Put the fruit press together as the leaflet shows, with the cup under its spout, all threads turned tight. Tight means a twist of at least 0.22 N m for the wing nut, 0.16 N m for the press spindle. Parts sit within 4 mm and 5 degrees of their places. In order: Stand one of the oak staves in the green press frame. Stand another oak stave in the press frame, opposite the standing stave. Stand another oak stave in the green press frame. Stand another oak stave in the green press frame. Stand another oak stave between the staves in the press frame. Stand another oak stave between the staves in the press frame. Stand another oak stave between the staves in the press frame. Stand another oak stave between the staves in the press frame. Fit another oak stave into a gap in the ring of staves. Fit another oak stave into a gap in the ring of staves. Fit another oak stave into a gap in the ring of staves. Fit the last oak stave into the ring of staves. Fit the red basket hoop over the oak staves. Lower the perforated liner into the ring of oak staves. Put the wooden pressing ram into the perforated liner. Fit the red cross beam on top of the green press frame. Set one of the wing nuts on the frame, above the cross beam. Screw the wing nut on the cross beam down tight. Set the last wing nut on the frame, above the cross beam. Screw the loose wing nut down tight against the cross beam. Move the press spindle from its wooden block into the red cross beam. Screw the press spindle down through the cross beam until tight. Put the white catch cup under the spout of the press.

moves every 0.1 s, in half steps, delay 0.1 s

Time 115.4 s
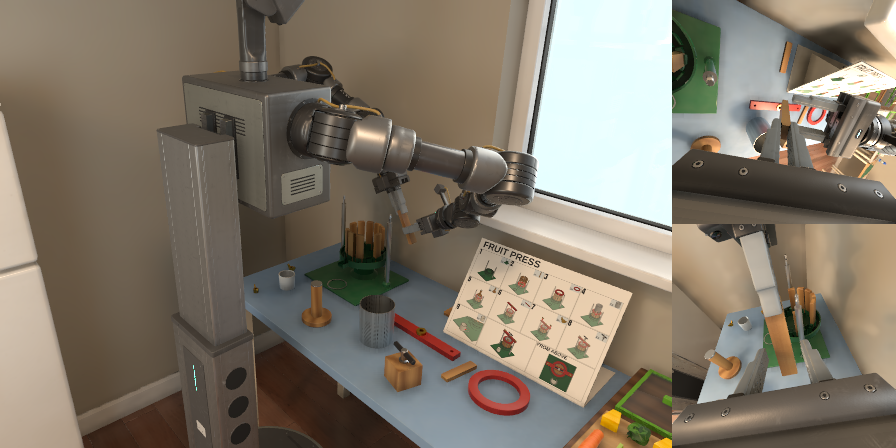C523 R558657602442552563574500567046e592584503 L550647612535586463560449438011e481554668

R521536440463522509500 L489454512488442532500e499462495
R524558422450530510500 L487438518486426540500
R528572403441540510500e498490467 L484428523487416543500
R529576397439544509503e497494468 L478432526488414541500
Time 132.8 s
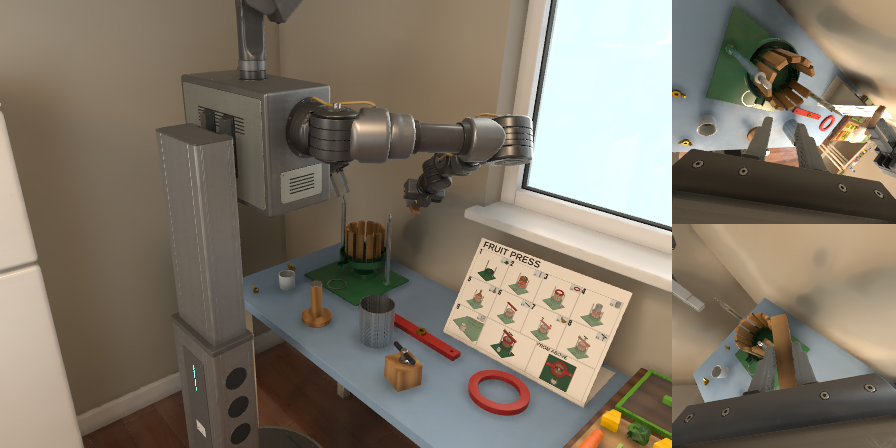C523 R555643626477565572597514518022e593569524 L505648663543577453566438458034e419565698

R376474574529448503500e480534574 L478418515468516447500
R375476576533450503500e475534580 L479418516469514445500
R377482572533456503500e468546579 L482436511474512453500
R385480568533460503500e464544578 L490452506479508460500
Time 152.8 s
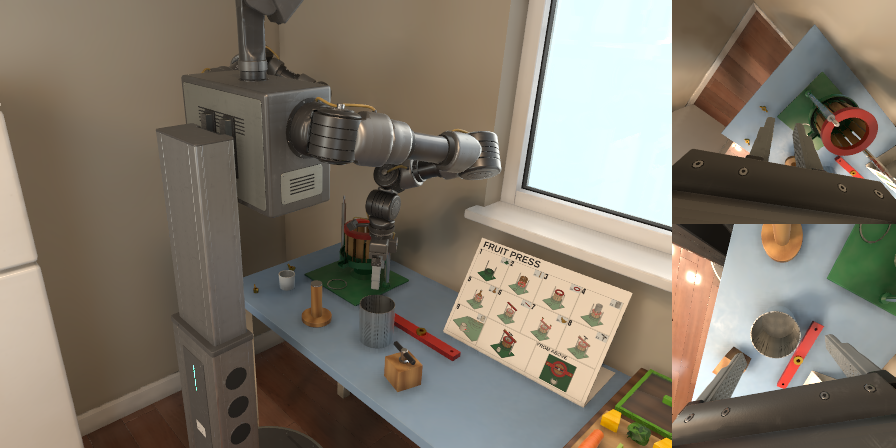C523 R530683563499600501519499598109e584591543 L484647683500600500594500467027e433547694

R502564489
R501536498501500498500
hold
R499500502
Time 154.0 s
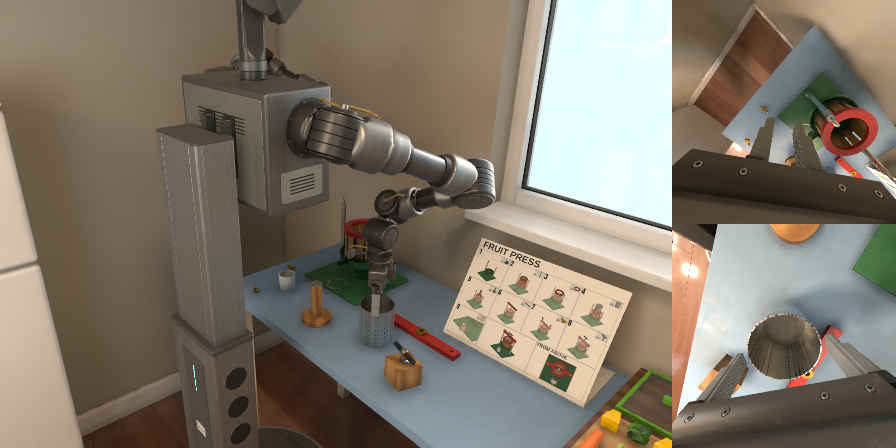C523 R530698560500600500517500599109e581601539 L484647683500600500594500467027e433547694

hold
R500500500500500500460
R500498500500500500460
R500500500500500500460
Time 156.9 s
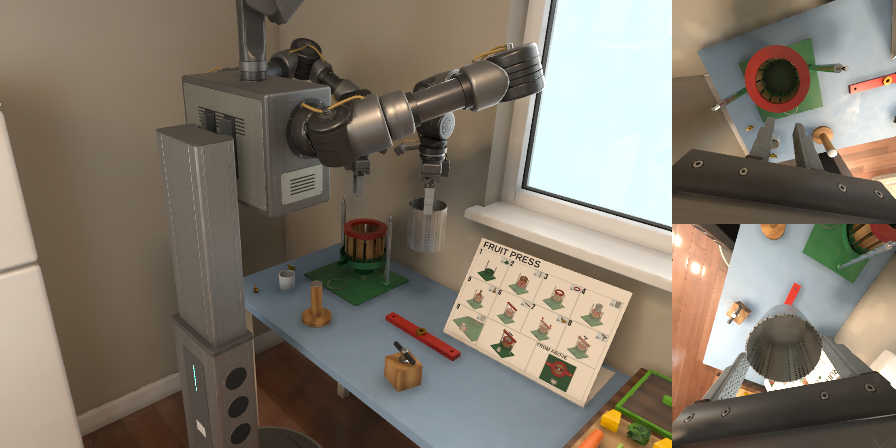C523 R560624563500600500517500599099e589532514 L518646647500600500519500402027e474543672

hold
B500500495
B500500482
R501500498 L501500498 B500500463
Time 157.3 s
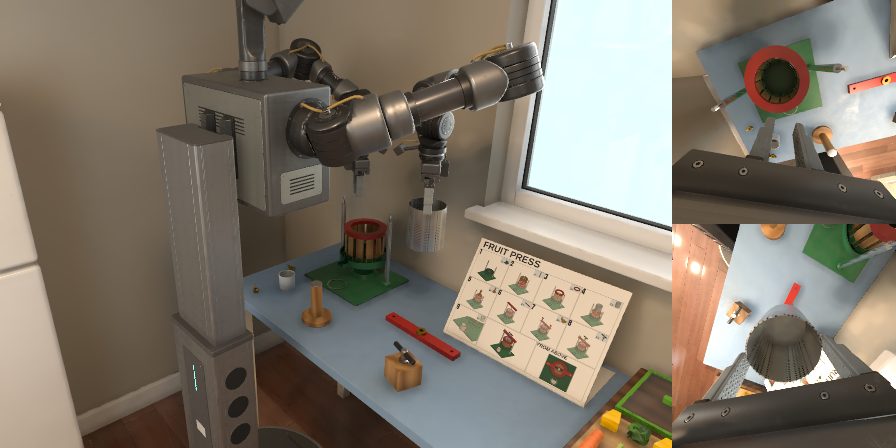C523 R560624562500600500519500598099e589532512 L520647646500600500517500402027e476543672

R503500495 B500500447
L504500493 B500500436
L503498493 B500500434
B500500438
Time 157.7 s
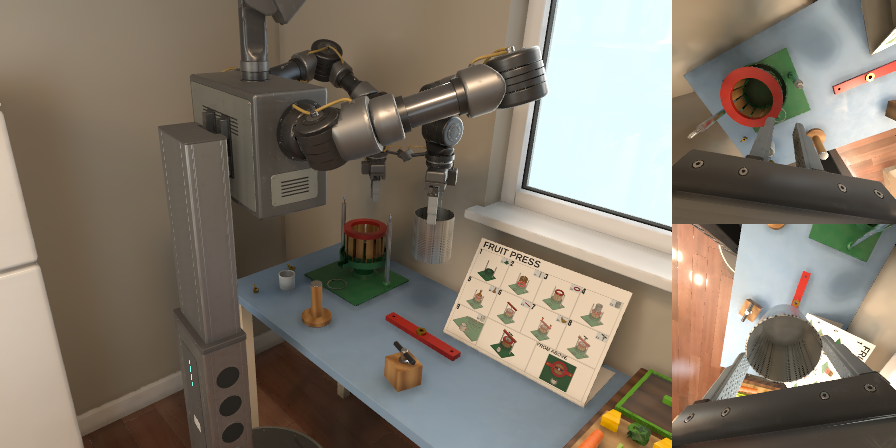C523 R562624541500600500535500594099e581533488 L536647631500600500501500400027e497543665

B500500450
B500500468
R496496507 L496502507 B501500486
R498498508 L496502507 B510500498
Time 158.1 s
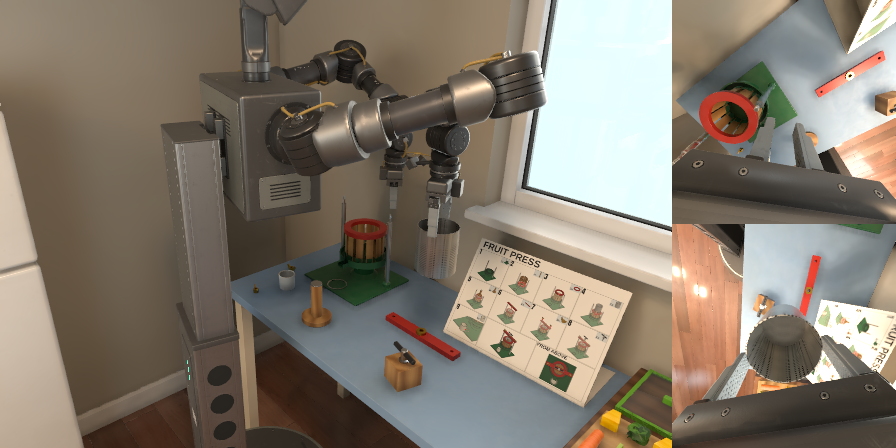C523 R561624528500600501544499590099e575533474 L545646620500600500490500400027e509543658

B525500501
B537500501
L513506505 B539500501
B531500501
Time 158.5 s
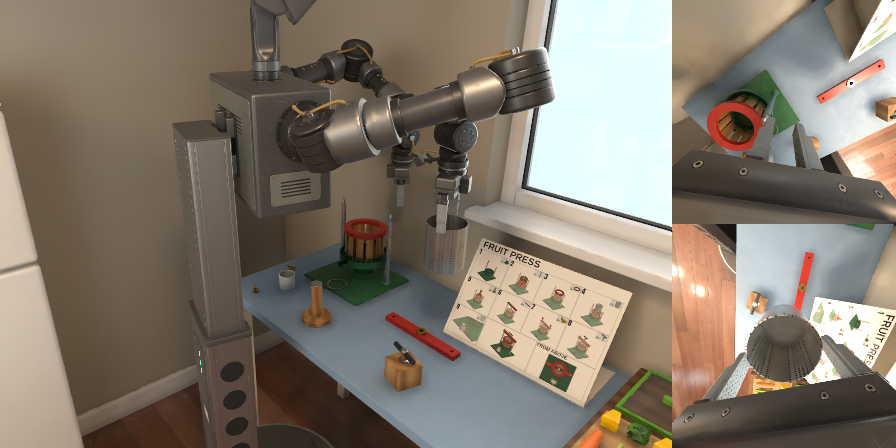C523 R572624535500600500544500590099e586533480 L555647627500600500490500400027e520543664

B516500501
R485492494 B503500508
B499500522
L471490491 B499500539
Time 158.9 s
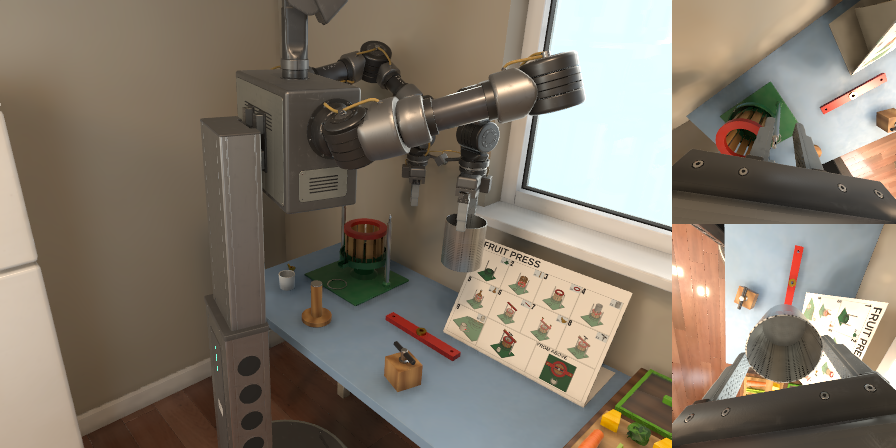C523 R579625540499600500542500591099e591532484 L559647631499600500493500400027e520543668

R480494499 B499500553
L498500508 B499500564
B500500572
B501500575
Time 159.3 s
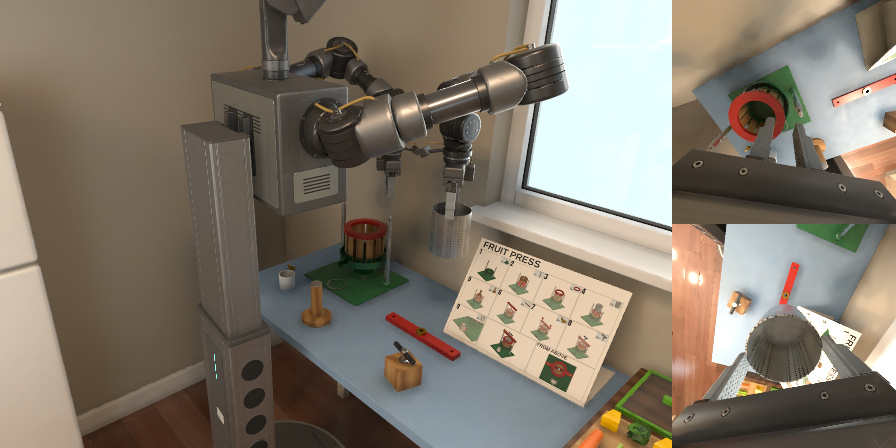C523 R575623560501600501526499597099e600533509 L540646646501600500510500401027e499543677

B501500575
B500500569
B499500562
R488492492 B499500550
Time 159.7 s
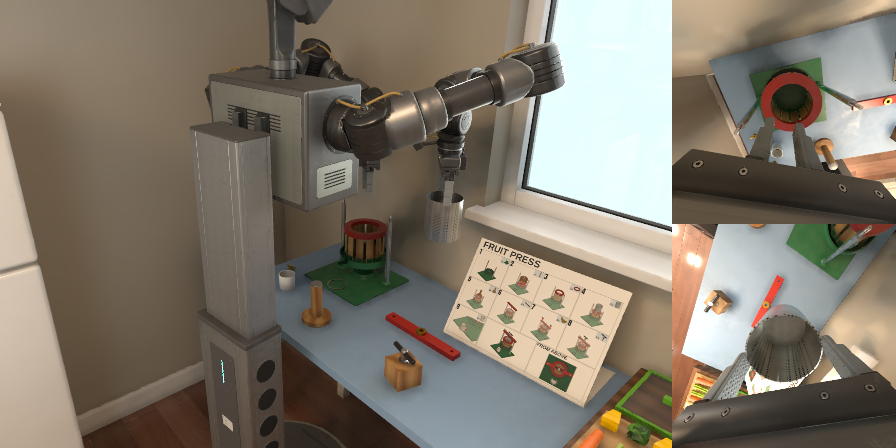C523 R574624582499600500508500600099e606533532 L524647661500600500528500404027e479543682

B500500535
B501500518
R511504499 L513504500
hold
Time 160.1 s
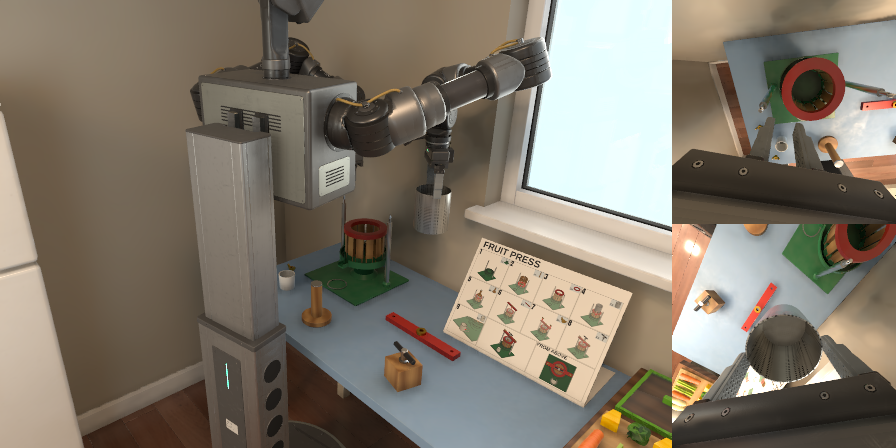C523 R570624592500600500499500600099e607533549 L513647666500600500536500407027e464543684

hold
hold
hold
hold
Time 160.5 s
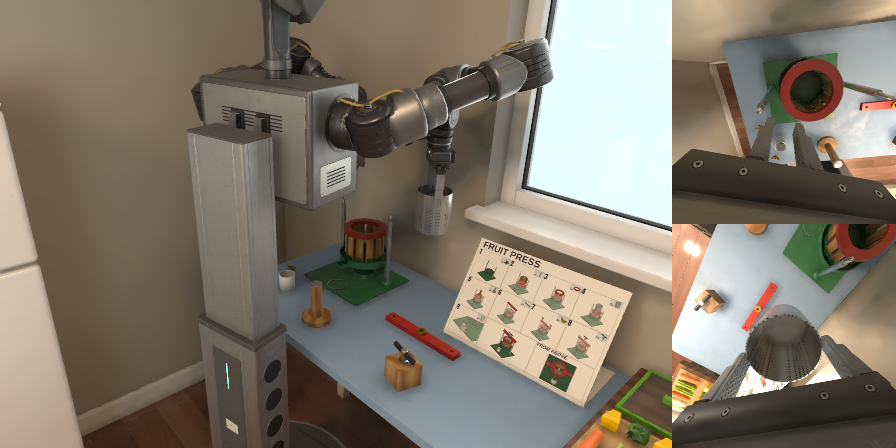C523 R570624591500600500499500600099e607533548 L513646665500600500536500407027e465543683

hold
hold
R500498497 L500498497
hold
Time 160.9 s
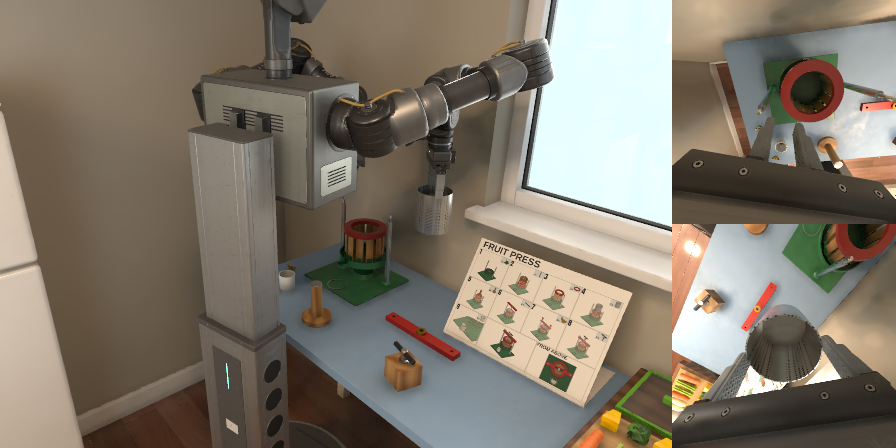C523 R570624592500600500499500600099e607533548 L514647666500600500536500407027e465543683

R492498504 L494500500500498500500
R475498523500506500500 L485500511500490500500
R454496548500512500500 L472502524500480500500
R429494571500520500500 L456500536500466500500
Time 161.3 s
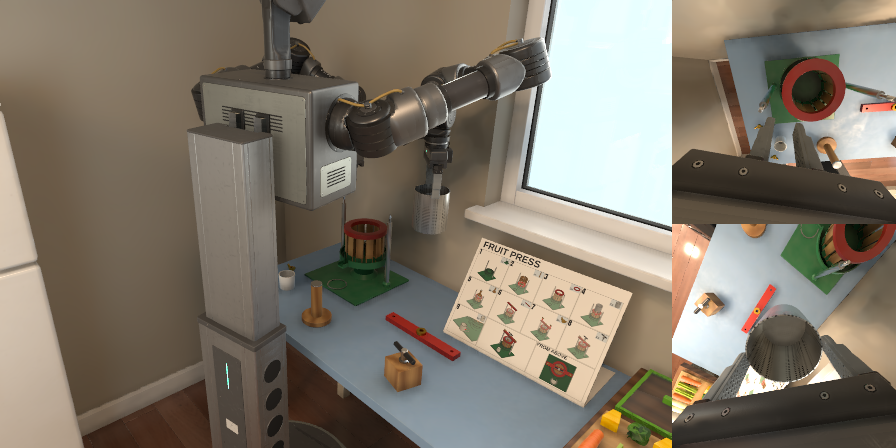C523 R566624595500600500503500600099e605532555 L511646667500600500542500409027e462544685

R408492590500524500500 L440500546500456500500
R397492597500526500500e428486622 L429500553500450500500
R396492598500526500500e416486618 L425500555500448500500
R400494596500526500500e414492608 L425500555500446500500
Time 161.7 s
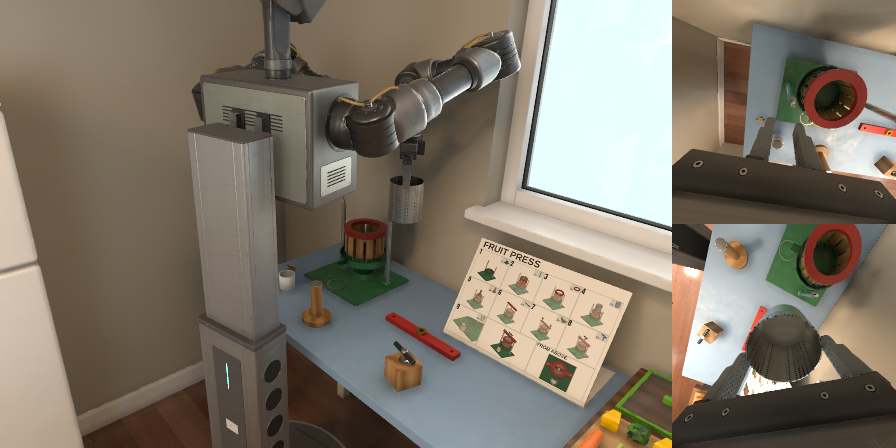C523 R547623614500600500520500598099e591529578 L498647677500600500569500428027e449545692

R403496599502526501500e409502601 L428498554500444500500
R409504601502528501500e410510591 L428498554500444500500
R417512605503530500500 L429500553500446500500
R435526602501528498500 L435500549500450500500
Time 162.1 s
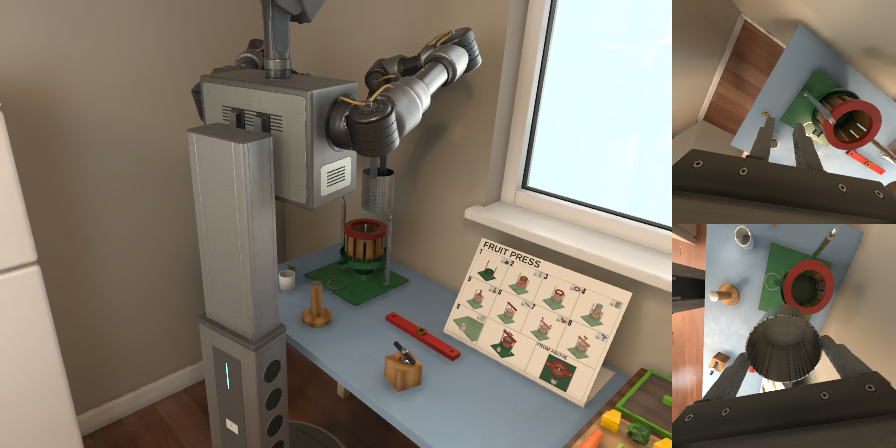C523 R531623631500600499537501593099e577530593 L486647687500600500589500455027e436545695

R458542596501526498500 L443500543502458501500
R491560582500524500500 L456498534502468501500
R515572565502522501500 L472498524502476501500e473496501
R523574541 L488498511500486500500
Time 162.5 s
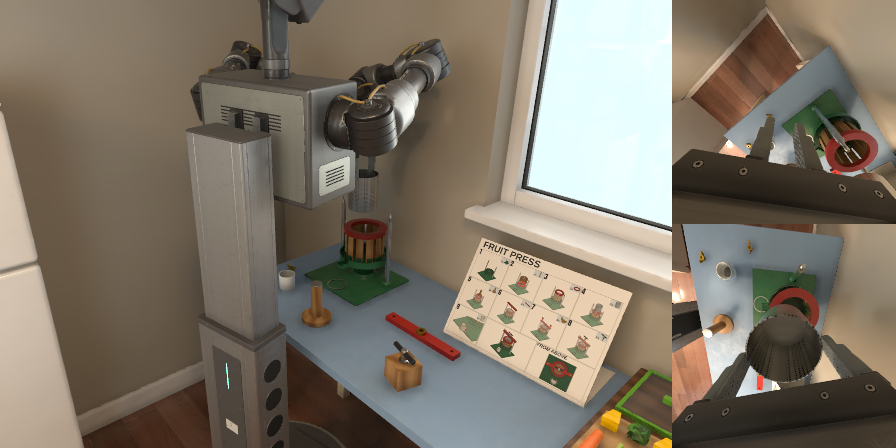C523 R523634651500600499554501584099e561541608 L474647696500600500598500483027e422546697

R517562517
R507536504
hold
R501498498
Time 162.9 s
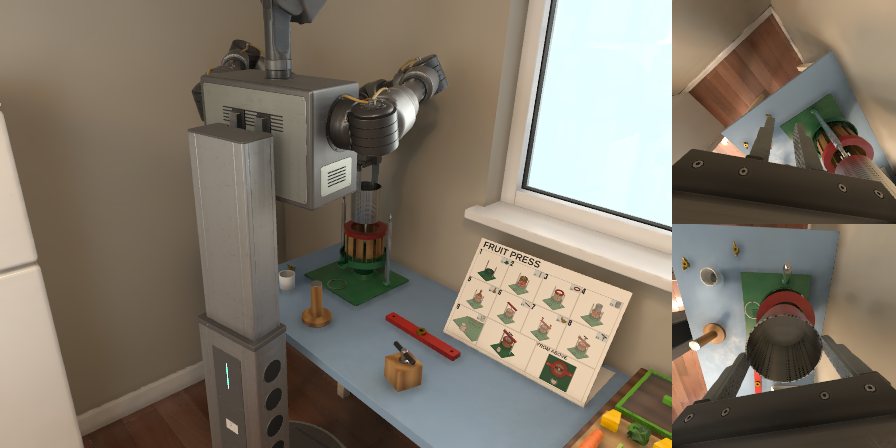C523 R525643654500600500556500583099e560548610 L474647696500600500599500485027e421546697

hold
hold
hold
hold
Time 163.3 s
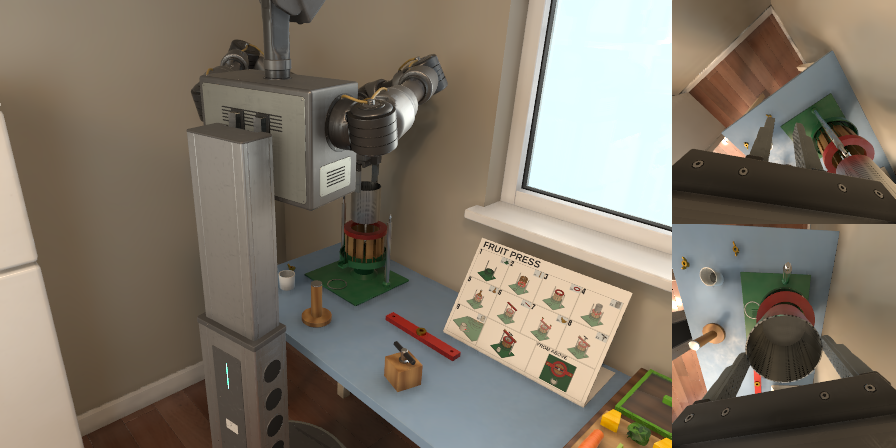C523 R526643654500600500556500583099e560548610 L474647696500600500599500485027e421546697

R501498498
hold
hold
hold
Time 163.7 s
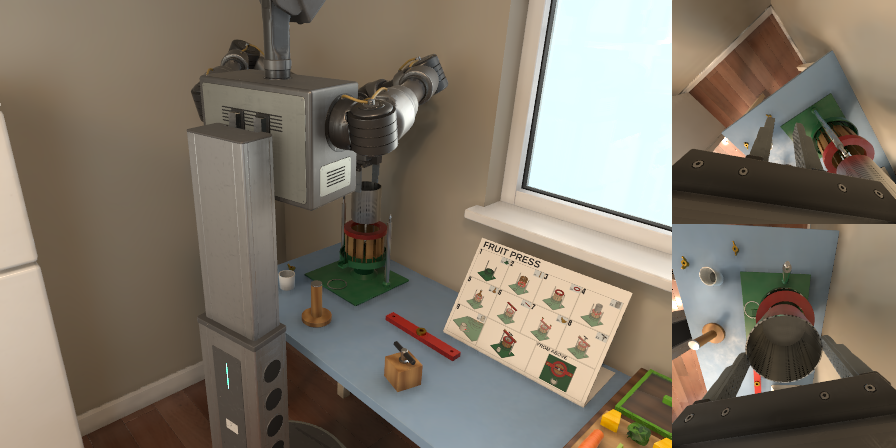C523 R526643654500600500556500583099e561548610 L474647696500600500599500485027e421546697

R502516504 L500500500
R502534504500502500500
R500540503
R499532502
R500524500
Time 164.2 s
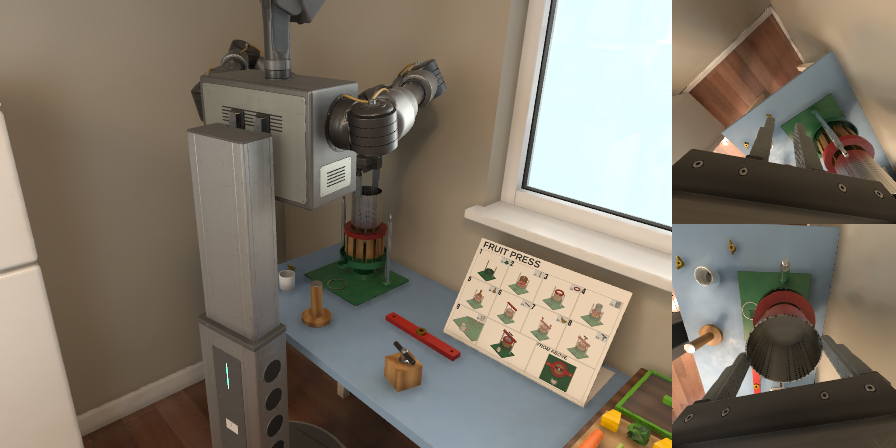C523 R526649654500600500556500583099e560553611 L474647696500600500599500485027e421546697

R501518498
R501510498
hold
hold
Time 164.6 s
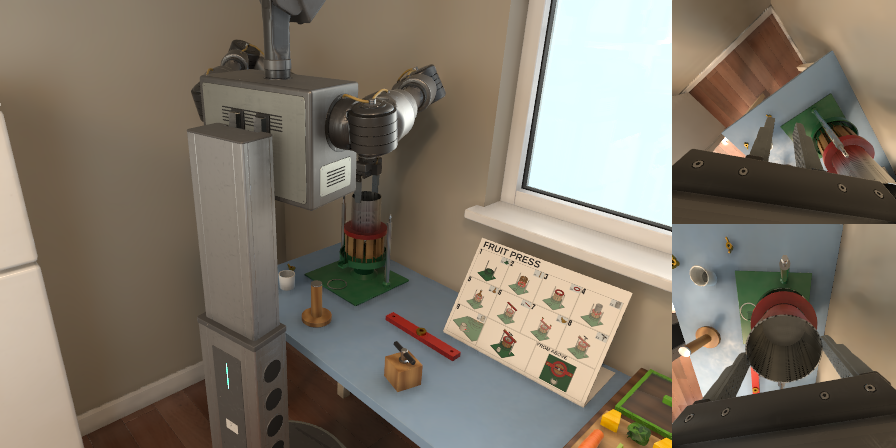C523 R526652654500600500556500583099e560555611 L474647696500600500599500485027e421546697

hold
hold
hold
R498498499
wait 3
R498524496
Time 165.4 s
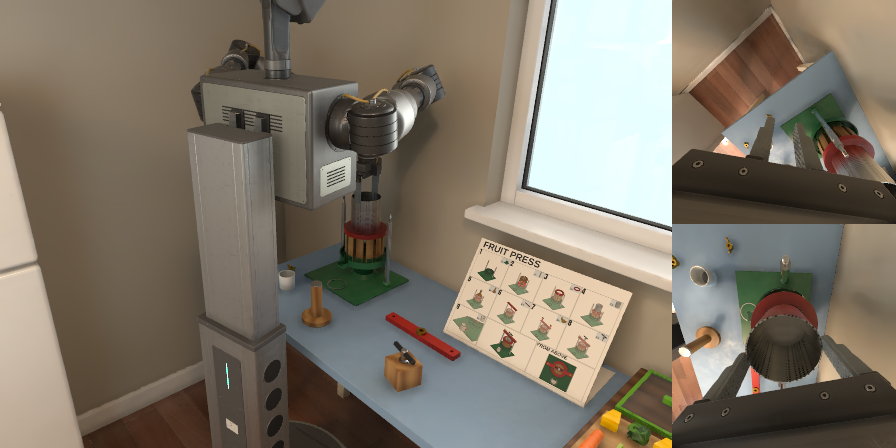C523 R526652654500600500556500583099e560555611 L474647696500600500599500485027e421546697

R498548496
R498570496
R500572497
R500568497
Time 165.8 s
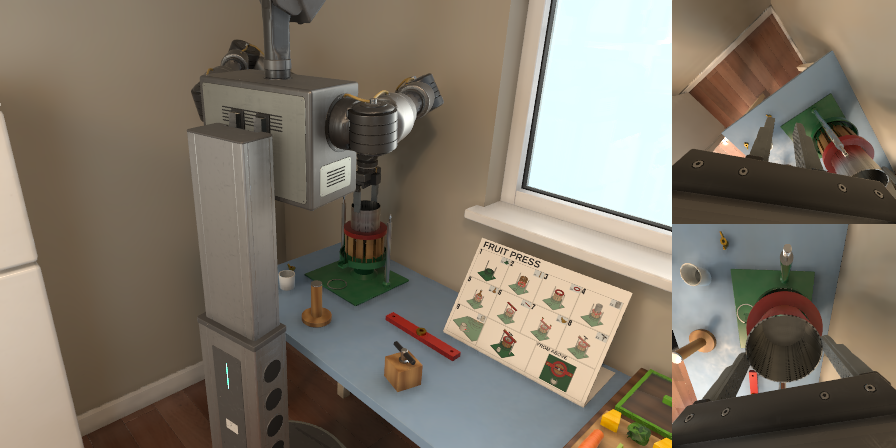C523 R526662654500600500557500582099e559560612 L474647696500600500599500485027e421546697

R498558499
R497540497
R500528497
R500514497
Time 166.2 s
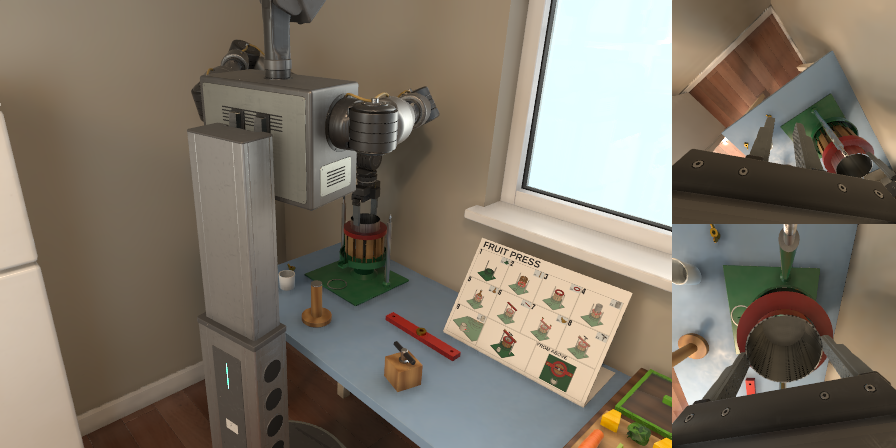C523 R526674654500600500556500583099e557570613 L474647696500600500599500485027e421546697

hold
hold
hold
R498508499
R498520499
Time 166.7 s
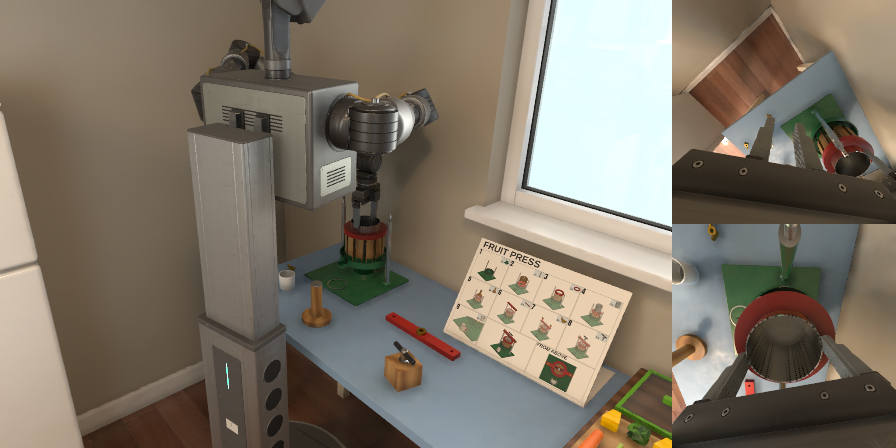C523 R526674654500600500556500583099e557571613 L474647696500600500599500485027e421546697

R498524499
R501518498
hold
hold
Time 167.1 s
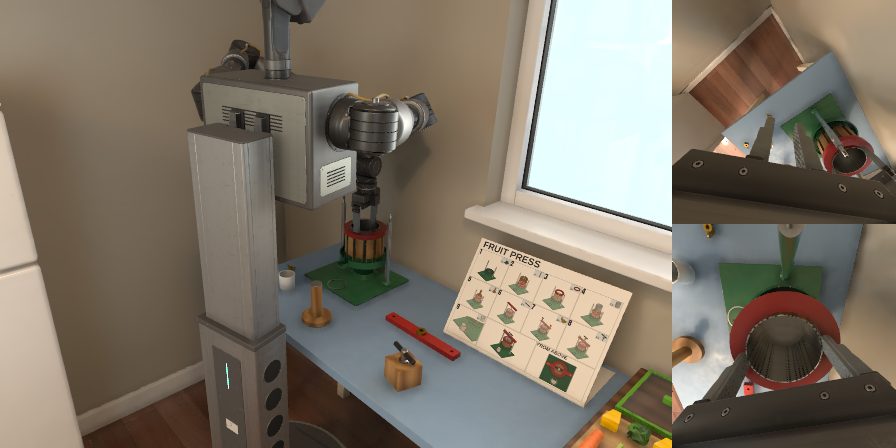C523 R526678654500600500556500583099e556574613 L474647696500600500599500485027e421546697

R498502499500498500511 L503510469497496500503
L507520436494492498506
L512532403490490497500
L512536387487486497504
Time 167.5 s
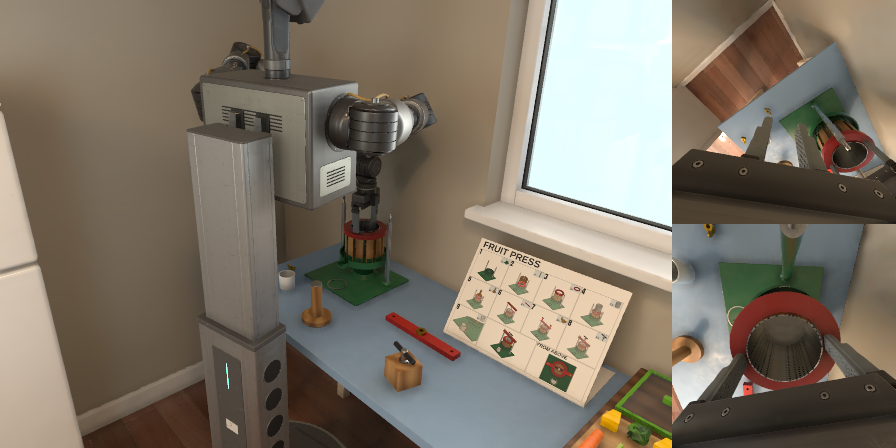C523 R526678654500600500556500583110e556574613 L475650685502600497599498489033e423549698

L513542373486484498500
R501498498 L514542368487484497504e548546499
R501482498 L517544365484486497500e555548497
R503462497 L516544364484486497504
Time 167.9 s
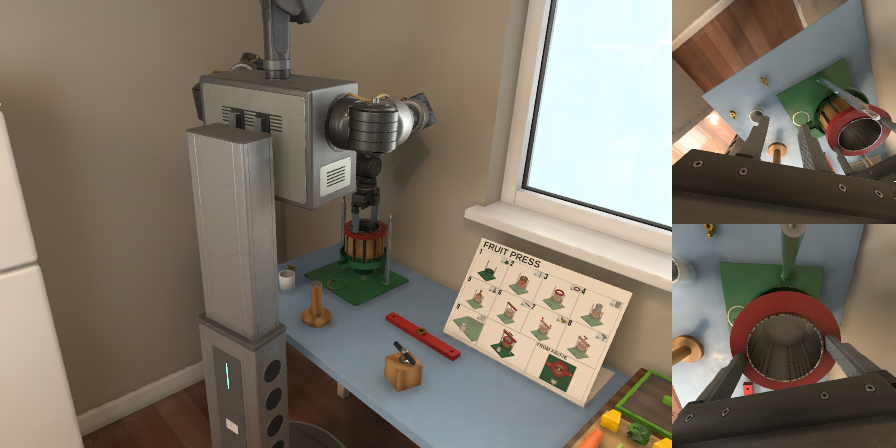C523 R526677654500600500556500583110e556573613 L478659659504599487600496500041e432558698

R506454490500494500500 L516542364484484497500
R510458479500486500500 L514542365484484497504
R518460463500472500500 L516542367483484499500
R525458448500456500500 L514544365483484499504e574580465
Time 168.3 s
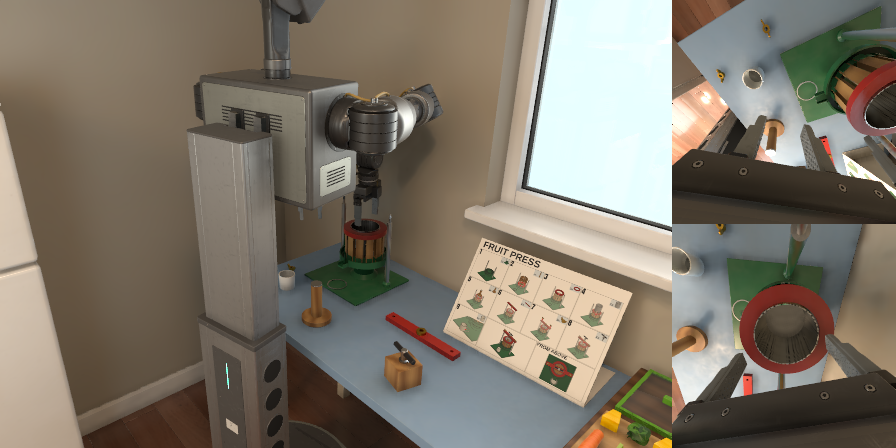C523 R527670651500600500550500586110e559568612 L480666636507597479599495510049e442569696

R538452430500442500500 L516544364484484500500
R543448418500434500500 L514542365484486500504
R546442411500430500500e561424452 L516540364484486500500
R544442411498430499500 L513542367484486500503
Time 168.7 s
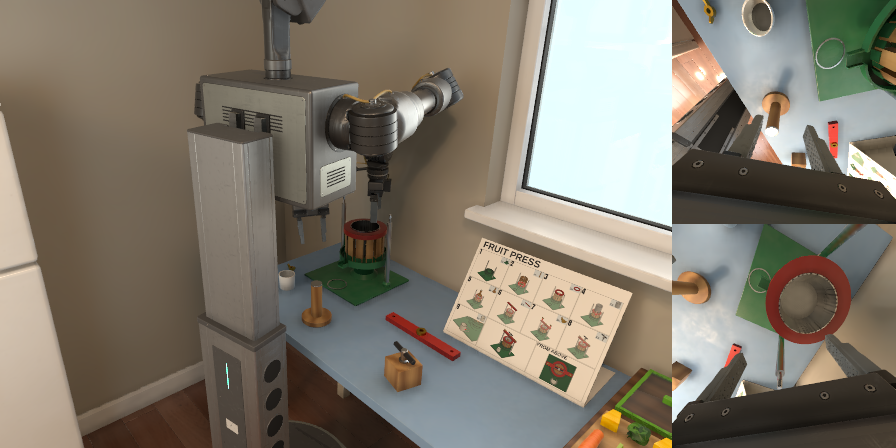C523 R535659635500600501506499600110e574552603 L484676605510594468597497522057e460590684

R543444416497434500500 L513544380484486500500
R539448423497438500500 L511548397486488501500
R532458438497450500500 L507554433492492501500e505572457
R523470454498462499500 L503556469e491552474
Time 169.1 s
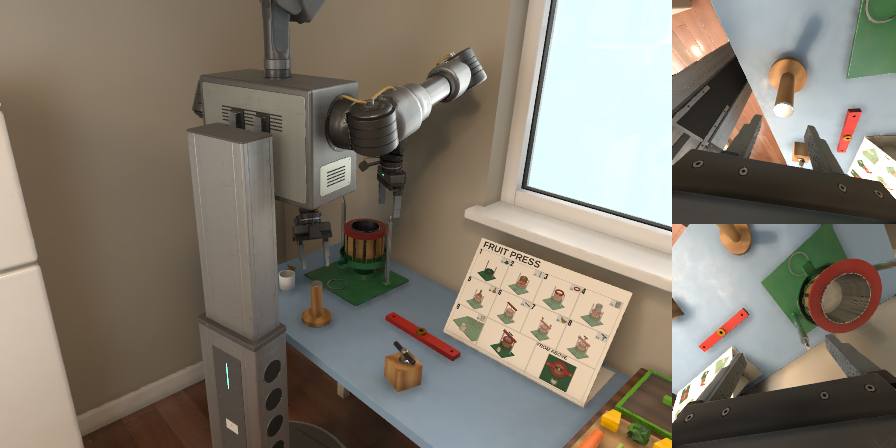C523 R543648619500600501464499593110e583540593 L486686584512591460595500530060e466608672

R512486476498480499500 L500536494
L499514502
hold
L500500503
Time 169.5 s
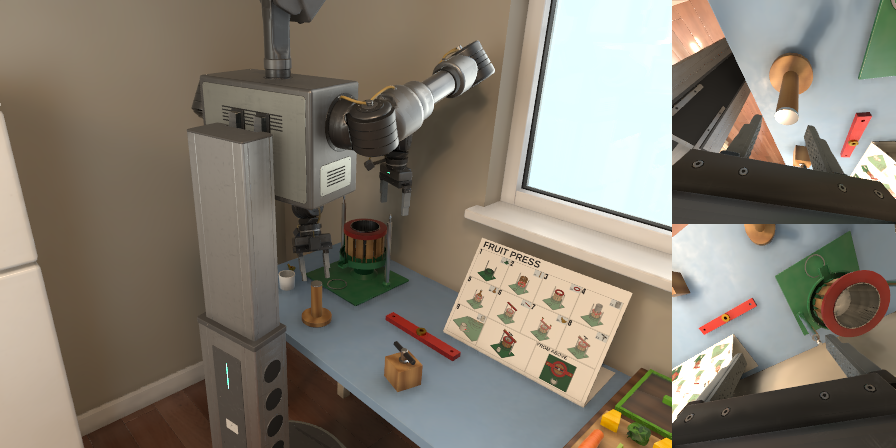C523 R545646616501600500456500590110e585538590 L486691584513591460595500531060e465611671

hold
hold
L503518500
L502536501
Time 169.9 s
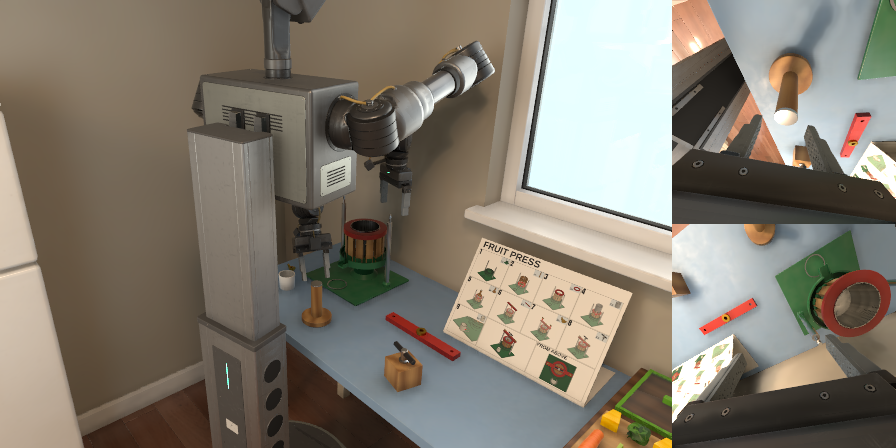C523 R545646616501600500456500590110e585538590 L487692584513591460595500531060e464612671

L502544501
L500536500
L500522500
hold
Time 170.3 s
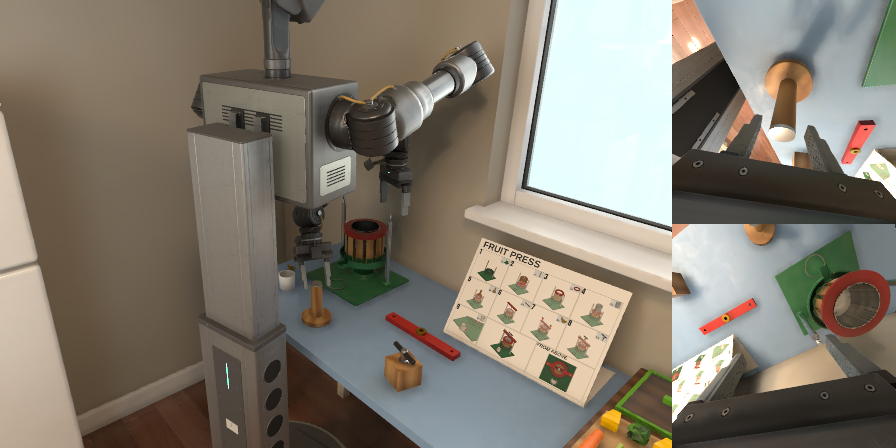C523 R545646616501600500456500590110e584538590 L487699584513591460595500530060e462616670

hold
L500498500500500500460
L500498500500500500460
L500500500500500500460
L500500500500500500460
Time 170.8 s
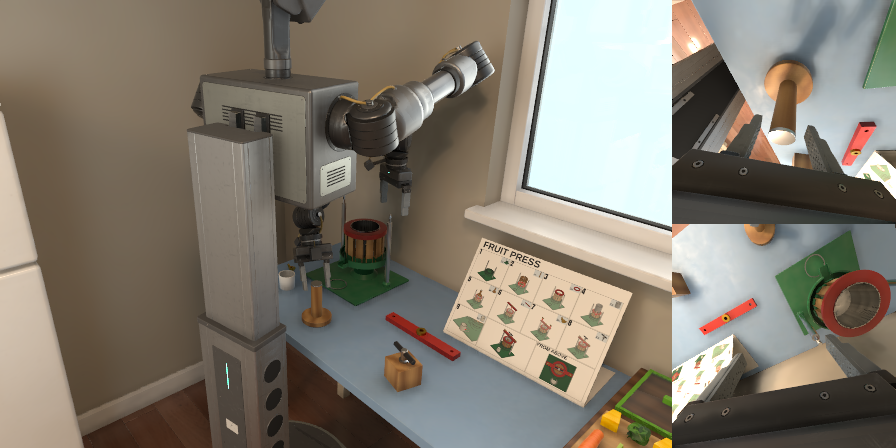C523 R545646616501600500456500590110e585538590 L487699584513591460595500531054e461616669

L500500500500500500460
hold
hold
hold
R504516485502510501496 L500470500
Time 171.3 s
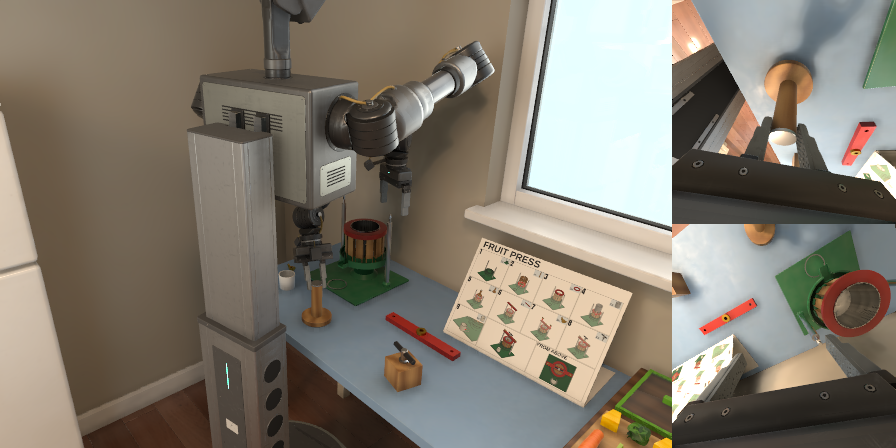C523 R545646616501600500456500590110e585538590 L487699584513591460595500530034e461616670

R510536469502522501491 L502438504e527458515
R519558450499534502500e537562481 L510402513e542424525
R522570440500540500493e544584472 L518382523500502500500e547398532
R525582430500548500500e549596463 L521368531500504500500e544378535
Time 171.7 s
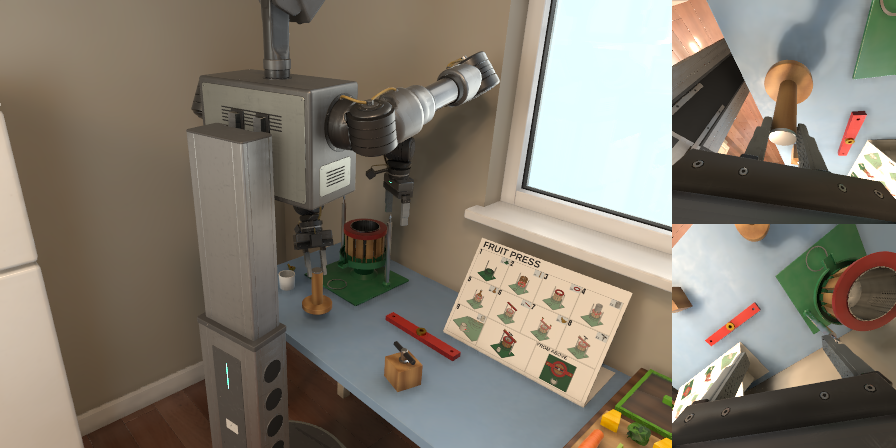C523 R548656608500600500475500597094e591549587 L488682586513591460595500530034e468603674

R525586427500550500493e550608450 L523366538500506500500e533366536
R525586427500550500500e548608441 L525370548e513360537
R524588428500550500493e545614425 L532376558500506500500e492360540
R525588427501552498500e539604420 L542392575e464376546
